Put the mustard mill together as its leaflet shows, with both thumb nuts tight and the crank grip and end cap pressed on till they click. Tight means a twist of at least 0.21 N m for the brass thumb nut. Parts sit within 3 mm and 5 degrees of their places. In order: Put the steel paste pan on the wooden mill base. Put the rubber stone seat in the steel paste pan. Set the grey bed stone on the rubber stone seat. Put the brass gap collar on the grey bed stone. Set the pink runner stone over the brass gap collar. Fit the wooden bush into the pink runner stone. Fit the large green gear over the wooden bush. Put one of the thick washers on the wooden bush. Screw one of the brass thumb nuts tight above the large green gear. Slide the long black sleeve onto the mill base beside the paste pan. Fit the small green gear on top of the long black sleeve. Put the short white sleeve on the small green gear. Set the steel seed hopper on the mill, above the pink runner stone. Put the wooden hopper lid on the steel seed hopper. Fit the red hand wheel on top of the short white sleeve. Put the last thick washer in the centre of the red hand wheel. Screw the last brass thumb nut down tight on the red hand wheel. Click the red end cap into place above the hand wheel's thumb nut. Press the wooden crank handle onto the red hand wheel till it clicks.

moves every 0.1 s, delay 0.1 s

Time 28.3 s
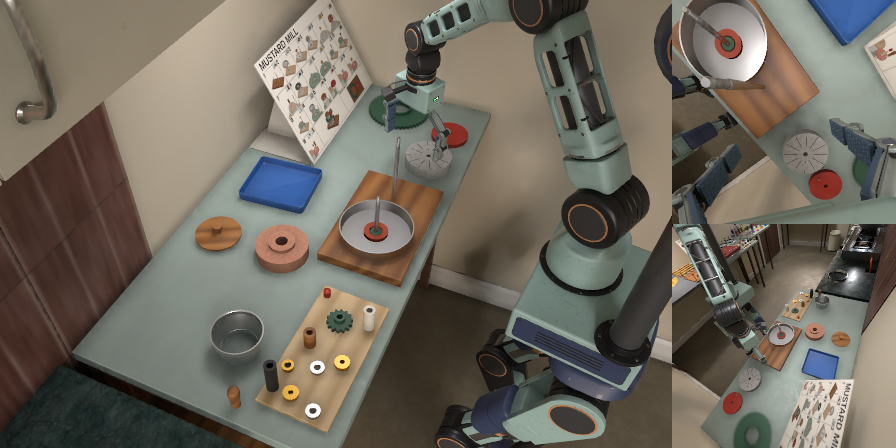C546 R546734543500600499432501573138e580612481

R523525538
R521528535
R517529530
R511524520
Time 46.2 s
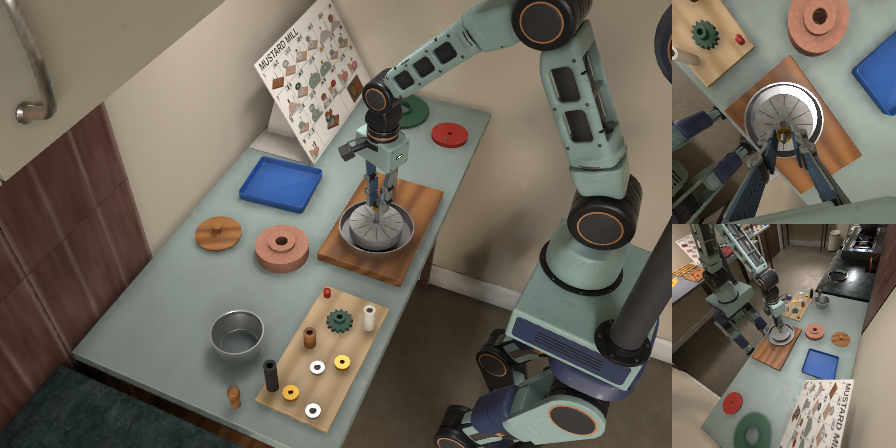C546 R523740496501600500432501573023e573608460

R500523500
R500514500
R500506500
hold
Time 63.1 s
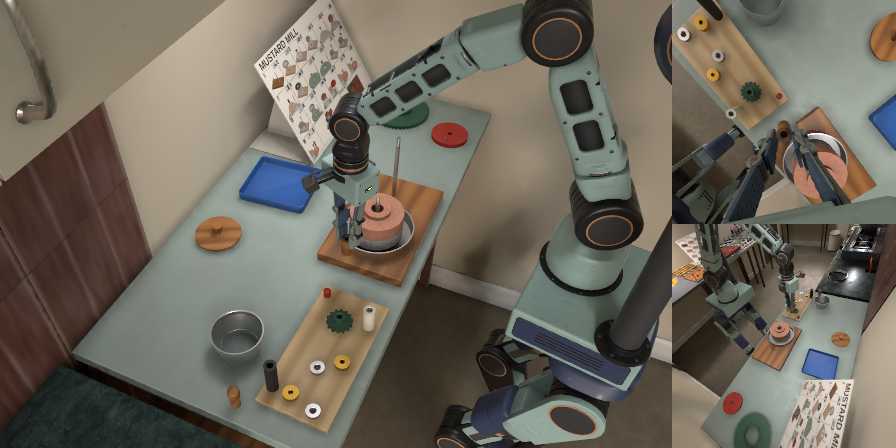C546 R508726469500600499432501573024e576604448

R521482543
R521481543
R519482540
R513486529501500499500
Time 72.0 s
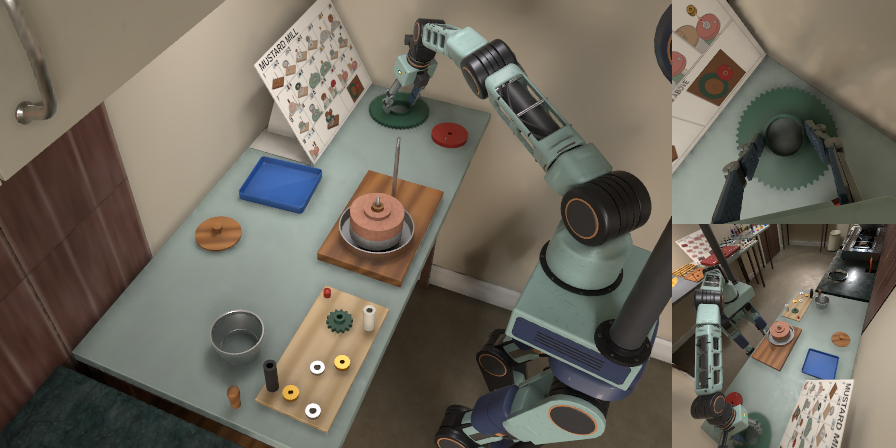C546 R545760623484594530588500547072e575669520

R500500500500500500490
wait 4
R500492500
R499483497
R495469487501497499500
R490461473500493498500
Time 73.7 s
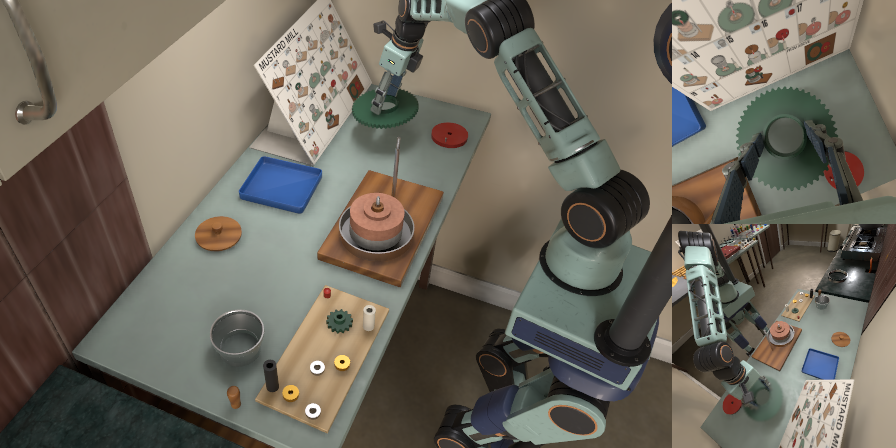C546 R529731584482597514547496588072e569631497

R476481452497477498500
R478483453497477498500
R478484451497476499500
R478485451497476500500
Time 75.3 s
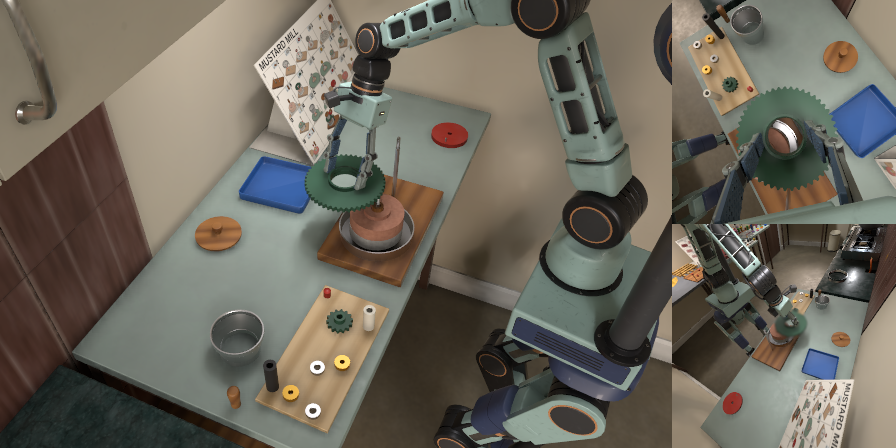C546 R505719497479594474422500562072e579608469

R502501489
R501500496
R501499499
hold
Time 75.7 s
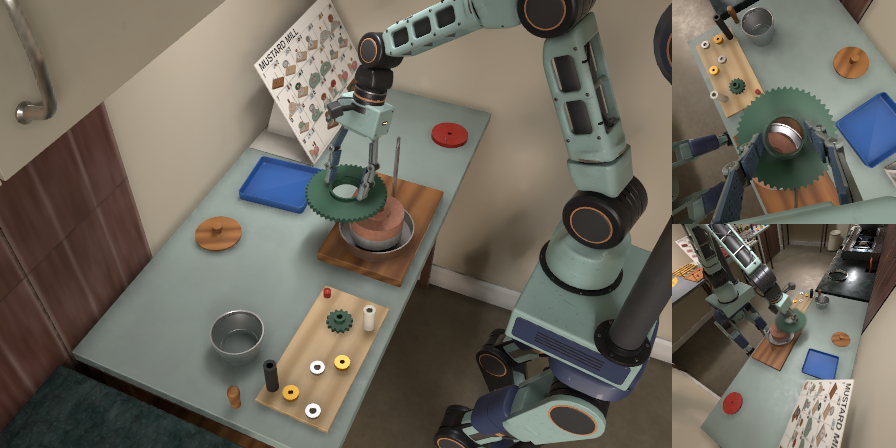C546 R506720494479594473422500562072e580607468

hold
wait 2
R507497501
R515496502
R526494503
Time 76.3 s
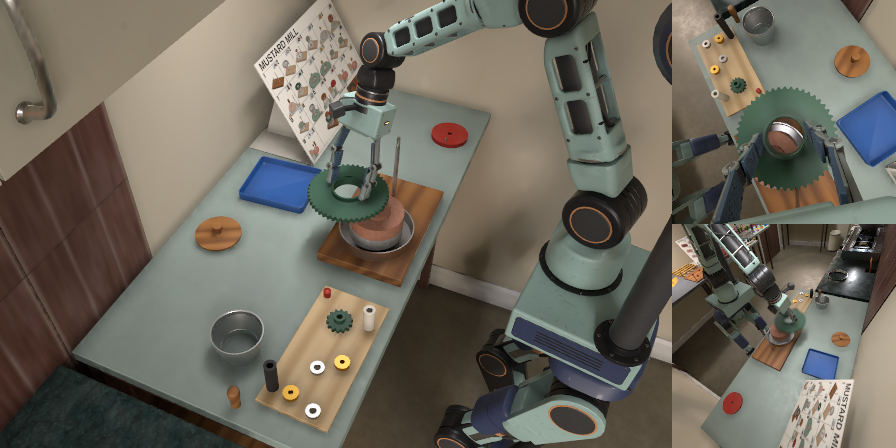C546 R509720494479594473422500562072e582606468

R532494504
R531498503
R526504503
R516510502
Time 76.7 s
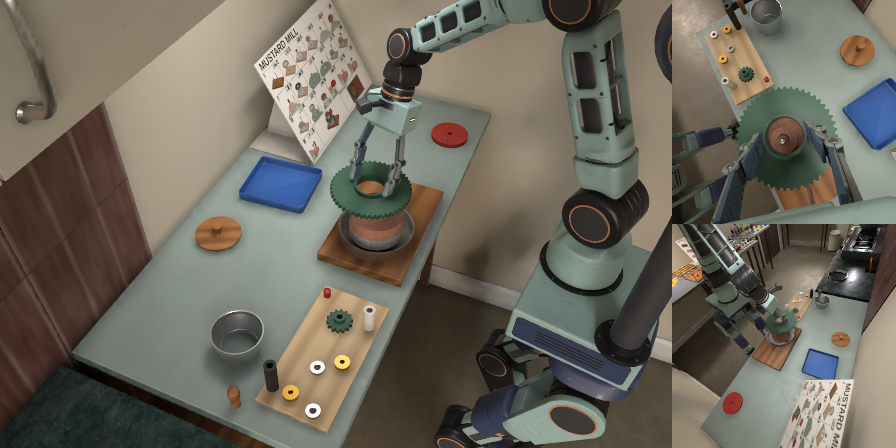C546 R521720495478594473422500562072e588603465

R507512502
R501513500
R500512500
R500515500
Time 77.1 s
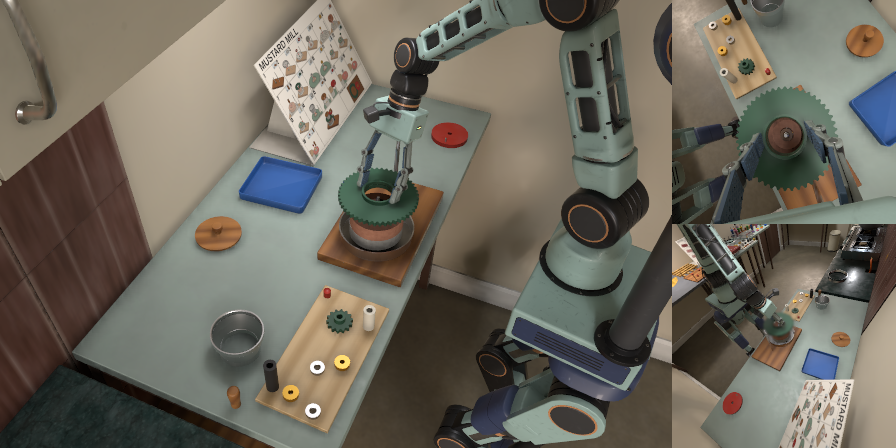C546 R523726496479594473422500562072e587604468

R501517500
R501515500
R501511500
R500508500
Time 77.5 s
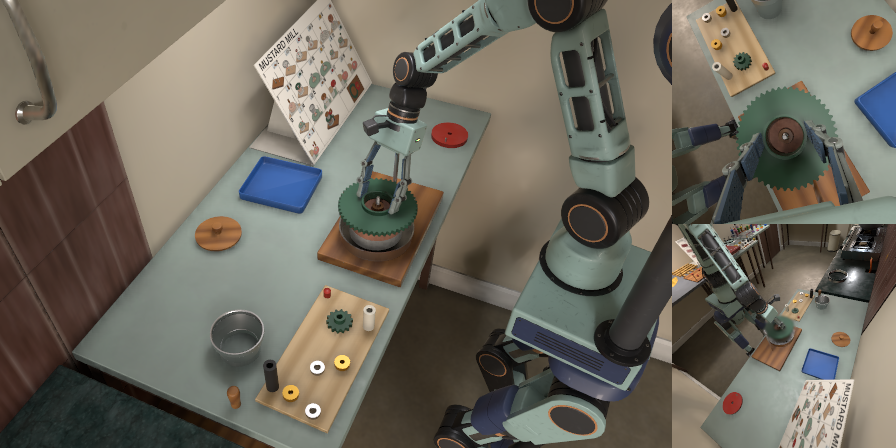C546 R523733496479594473422500562072e584606471

R500507500
R500503500
hold
hold
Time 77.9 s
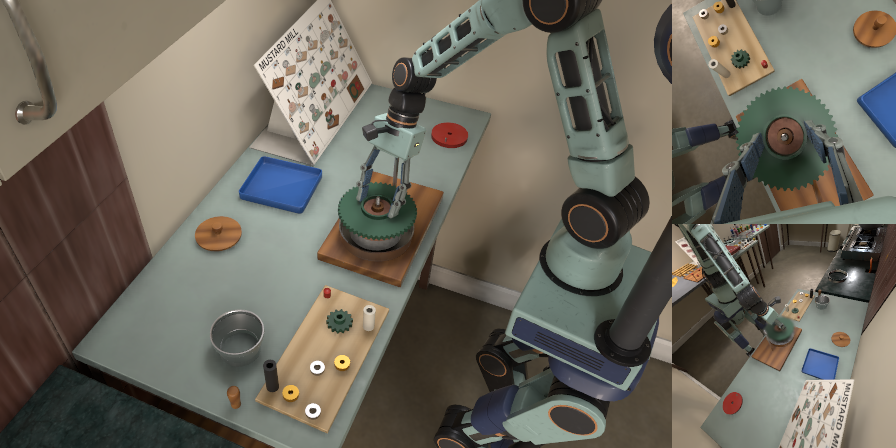C546 R523735496479594473422501562072e583607472

R500502500501500500511
hold
hold
hold
hold
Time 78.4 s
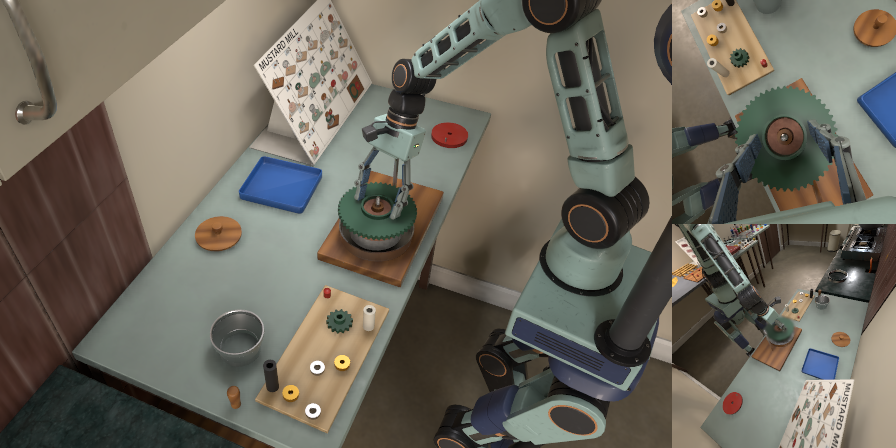C546 R523735496479594474422500562083e583607472

hold
R500493499
R500485498500500500462
R497478490
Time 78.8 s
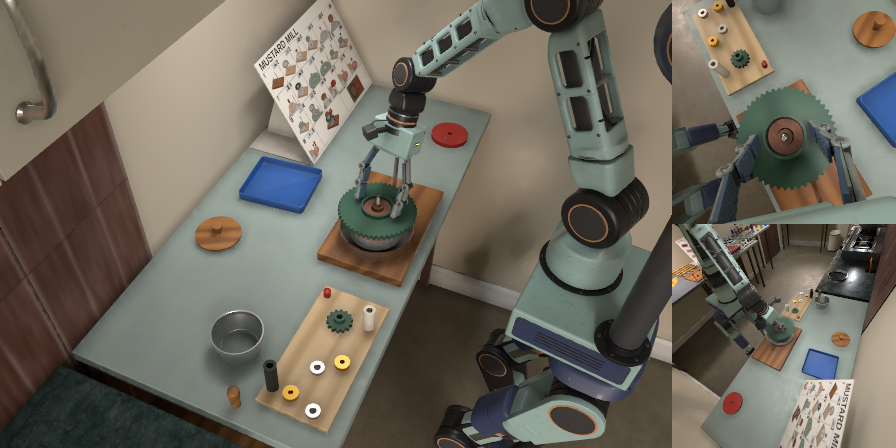C546 R523732495479594474422500562081e584606471

R492477479501500499500
R487482466502499498500
R484490457504499497500
R482497454504500496500
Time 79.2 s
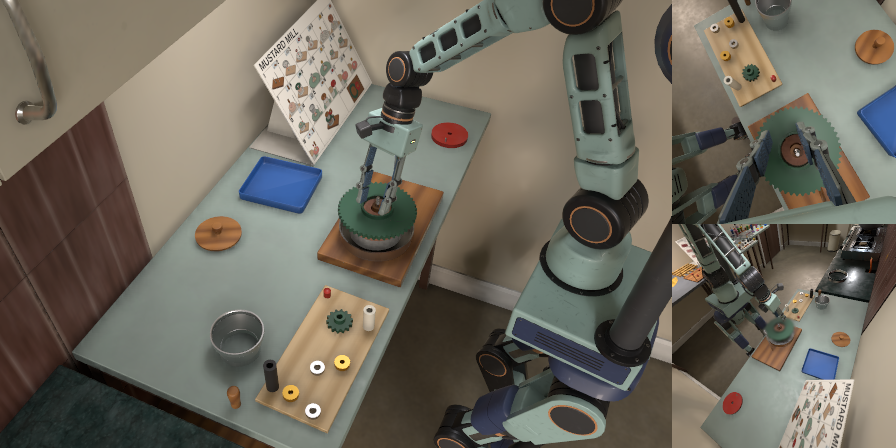C546 R518725482482596477421500562045e587602461

R482502453504500496500
R482506453504499497500
R482508453504499497500
R482510453504500497500
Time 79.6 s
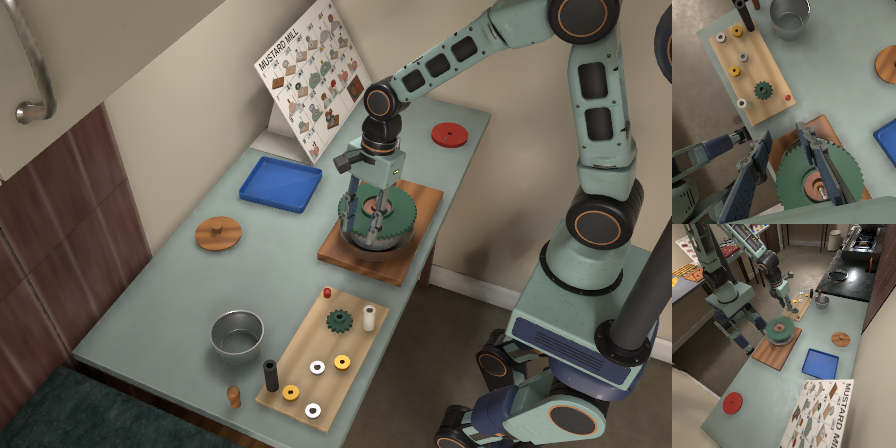C546 R510727462487598484421500561045e583602453

R482511452504500497500
R482512453504500497500
R483514454504499497500e475509480
R483516455504499497500
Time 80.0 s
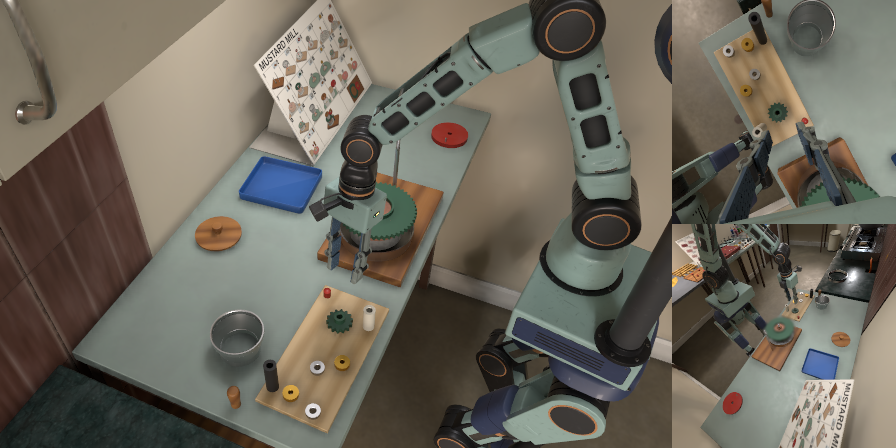C546 R503732441493599490421500561045e574605446

R483517455504500497500
R483518456504500497500
R484520457504500497500
R485523459503500498500
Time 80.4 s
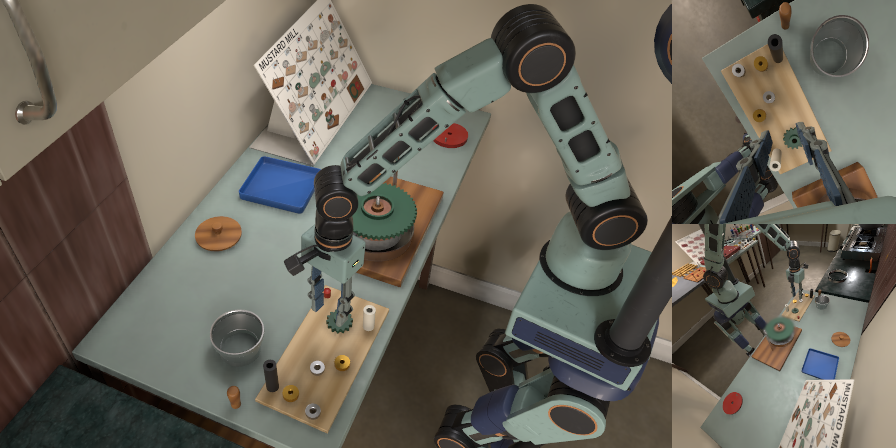C546 R496739424498600497420500561045e564610438

R487523464503499498500
R490519475
R494515486
R498509495
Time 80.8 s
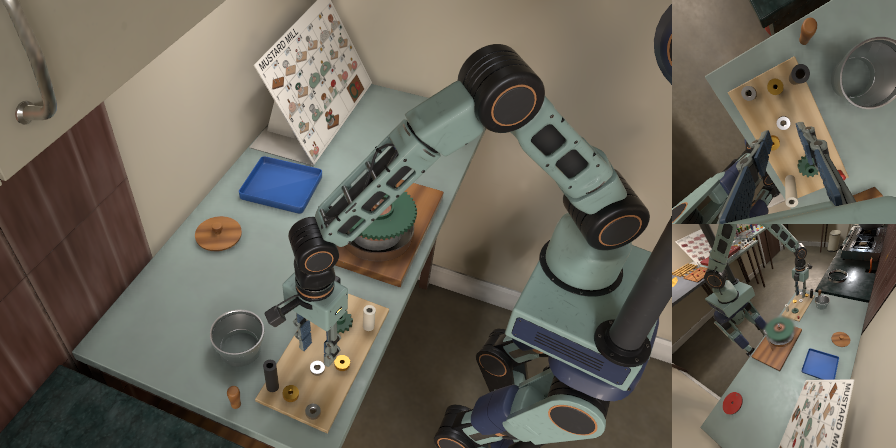C546 R491749410501600501420500560045e553620428

R500504498
hold
hold
hold
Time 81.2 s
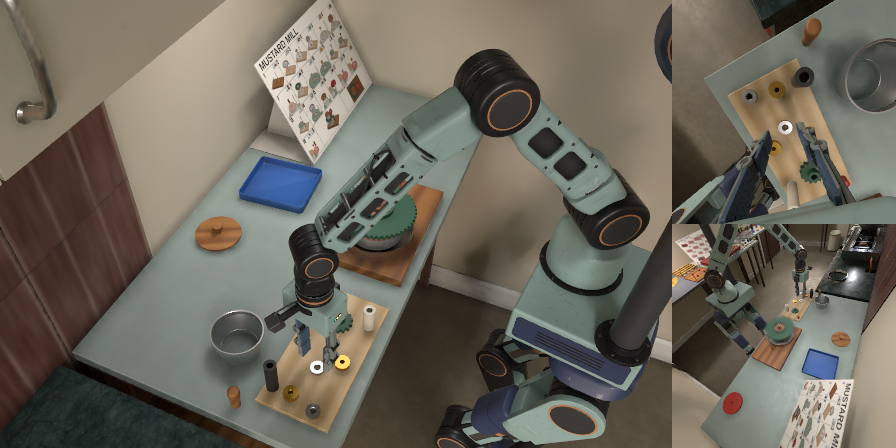C546 R491750410500600500420500560045e552620428

hold
hold
R500505502
R501510504
R501517503
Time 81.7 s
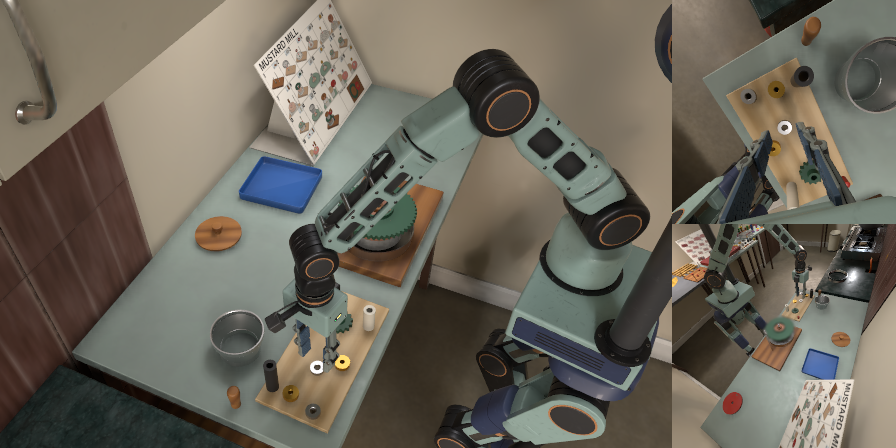C546 R491752411500600500420500560045e552621428

R500520501
R500517500
R500511500
R500506500
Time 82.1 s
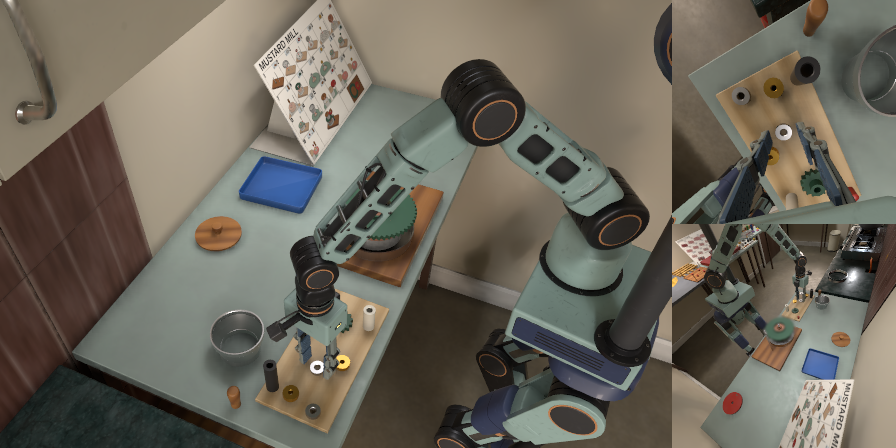C546 R491759411500600500420500560045e548624427

R500503500
hold
hold
R500500500500501500460
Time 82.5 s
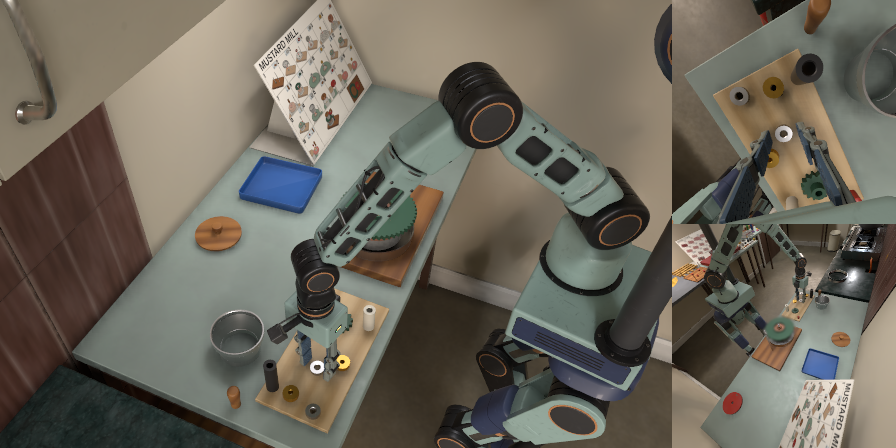C546 R491760411500600500420500560045e548625427

R500500500500501500460
R500500500500500500460
R500500500500500500467
hold
